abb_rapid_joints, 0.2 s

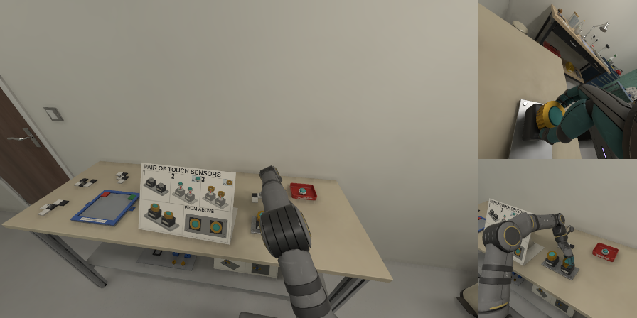R joints -36 44 -34 77 -5 89 131, 482 23 74, 1 0 -100, -57 -82 -1, 47, tips 13 9 105, 18 69 105, 3 69 105. Torso joints 518. Base. Camera 29 171 660, 83 11 -55, 13 -99 0
MoveAbsJ [-36.1,43.7,-33.9,77.1,-4.7,89.2,131.1], vmax, fine, tool0;
g_MoveTo 47.0;
Set_thumb [13.2,9.2,104.5];
Set_index [17.7,68.7,105.2];
Set_middle [3.0,68.8,105.2];
Set_torso [517.6];
Set_base [0.0,0.0,0.0];

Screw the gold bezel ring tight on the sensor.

MoveAbsJ [-33.4,47.3,-34.3,71.7,0.4,95.5,137.2], vmax, fine, tool0;
g_MoveTo 32.2;
Set_thumb [13.6,28.9,101.6];
Set_index [16.8,54.6,103.2];
Set_middle [3.3,61.7,104.0];
